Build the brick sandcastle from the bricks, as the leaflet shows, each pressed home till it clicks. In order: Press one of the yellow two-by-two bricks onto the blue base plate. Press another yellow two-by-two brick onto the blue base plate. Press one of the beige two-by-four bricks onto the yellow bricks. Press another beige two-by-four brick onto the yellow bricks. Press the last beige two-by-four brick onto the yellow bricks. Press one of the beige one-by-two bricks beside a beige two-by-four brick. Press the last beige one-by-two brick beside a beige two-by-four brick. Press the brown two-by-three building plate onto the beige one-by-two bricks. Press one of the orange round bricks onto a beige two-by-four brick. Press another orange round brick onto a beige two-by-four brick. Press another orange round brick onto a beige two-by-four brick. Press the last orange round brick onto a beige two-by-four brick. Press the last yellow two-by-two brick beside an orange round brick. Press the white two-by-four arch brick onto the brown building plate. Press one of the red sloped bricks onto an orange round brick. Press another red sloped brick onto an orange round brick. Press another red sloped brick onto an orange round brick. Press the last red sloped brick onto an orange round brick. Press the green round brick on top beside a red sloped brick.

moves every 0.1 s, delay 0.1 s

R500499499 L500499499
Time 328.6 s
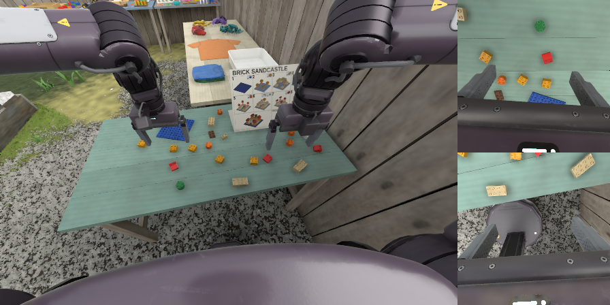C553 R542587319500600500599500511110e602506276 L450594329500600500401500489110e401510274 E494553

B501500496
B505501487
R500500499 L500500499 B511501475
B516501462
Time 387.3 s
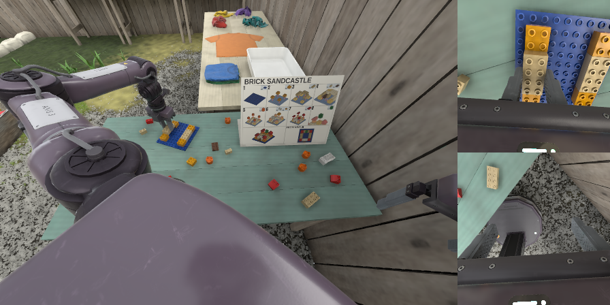C556 R593586263500600500578500437110e605505190 L422643381500600500595500468030e399551315 E539555

L501508498
L501508498
L501506499
L500505499
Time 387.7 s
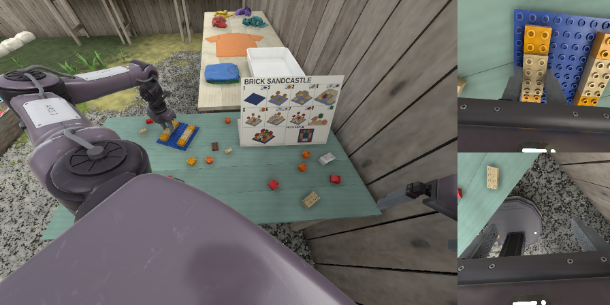C556 R593586263500600500578500437110e605505189 L423646381500600500595500468030e400551316 E539555

L500509499
L500512499
L500513499
L500507499
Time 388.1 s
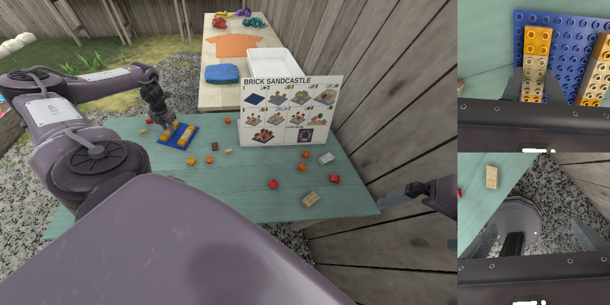C556 R593586263500600500578500437110e604505191 L422647382500600501595500468030e400551317 E539555

L500502499
L500500499
hold
hold
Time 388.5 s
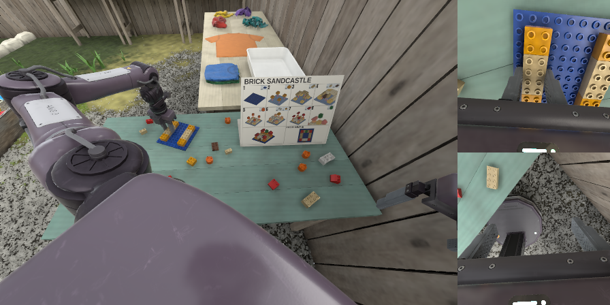C556 R593586263500600500578500437110e605505190 L423647381500600500595500468030e400551316 E539555

hold
L500500498500500500515
hold
hold
hold
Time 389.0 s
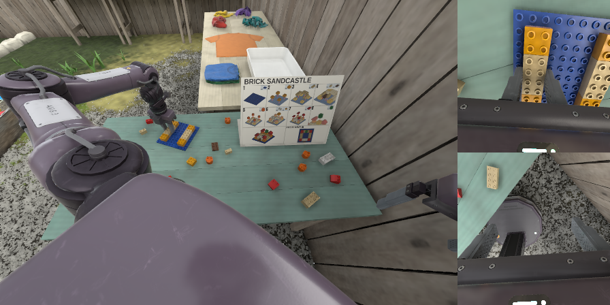C556 R593586263500600500578500437110e605505190 L422647381500600500595500468030e400551316 E539555

hold
hold
R501500498500499500500 L500497499
R505501496500493500500 L501486499
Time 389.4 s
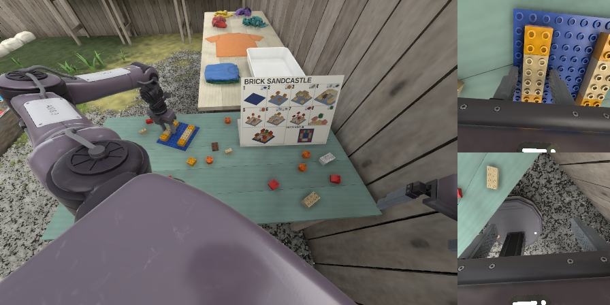C556 R593586263500600500578500437110e605505189 L422647381500600500595500468045e400551316 E539555

R511502493500485500500 L503476498
R517508489501476500500 L512480491500502500500
R522513486501469500500 L525489484500504500500
R524517486500467500500 L542495476500505500500
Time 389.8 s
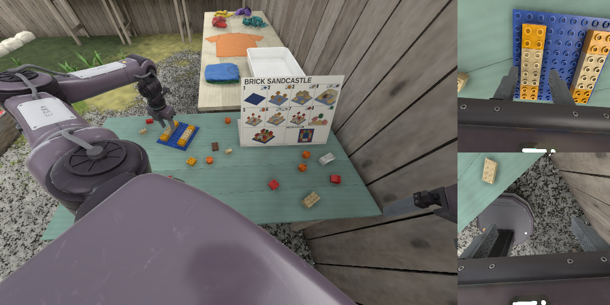C556 R598588261500600500590500456110e606507187 L425640380500600500594500467045e399550314 E539555

R523518487500467500500e503507493 L554497470500506500500
R518517489500473499500e502506495 L558498467499507500500
R513514492500481499500e505510497 L558498466499507500500
R506508495500490500500 L557498466500507500500
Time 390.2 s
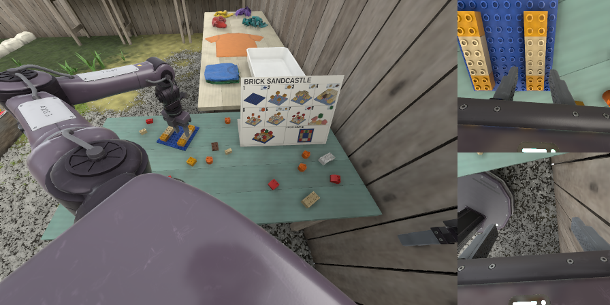C556 R607595256500600500600500502110e607511182 L446639368500600500591500458045e399550316 E539555

R502502497 L558498466500507499500
L557499466500507499500
L557499466500507500500e533508529
L558499466499507500500e540504531
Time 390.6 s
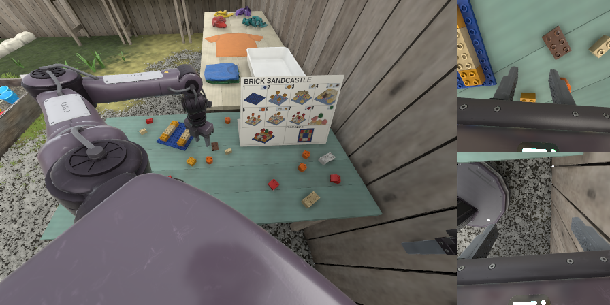C556 R609597255500600500599500510110e608513182 L472638354500600501586500449045e407553324 E539555

L559499467500507500500e546499531
L558500466500507500500e555492530
Re500499503 L558499466500507499500e561484526
Re500499502 L557499466500507499500e567477520
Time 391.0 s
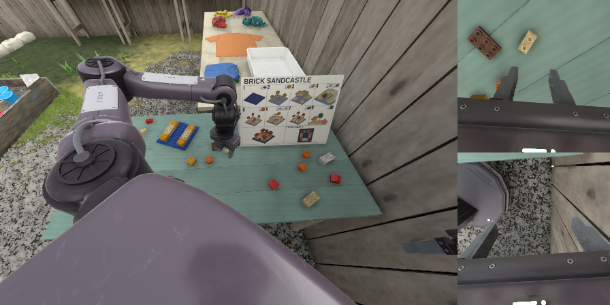C556 R609598255500600500599500510110e608513181 L498638339500600500580500440045e427553337 E539555

R499500499 L557500466500507500500e573473513
L557500467500507500500e574478505
L557501467500507500500e570490498
L557501466499508499500e568492490
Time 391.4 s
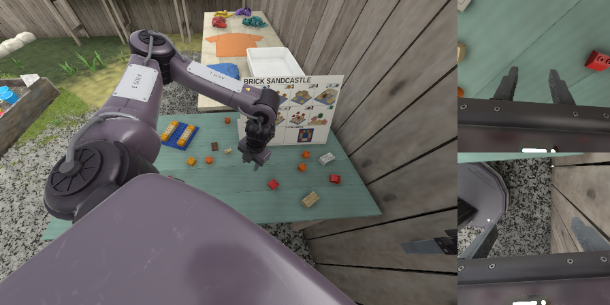C556 R609598255500600500599500510110e608513182 L523639325500600501573501432045e458543344 E539555

L558501465499508499500e567492483
L557501466500507499500e565499477
L557502466500507499500
L557502467500507499500
